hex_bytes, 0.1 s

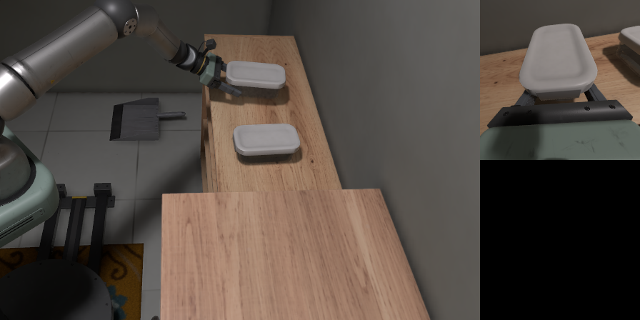R 71 930 1208, 89 46 -3, -3 0 -100, 82. Base. Camera 1662, 6 73 68, 100 -8 0

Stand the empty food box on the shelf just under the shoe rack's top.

7E88187C5800800800572800800800
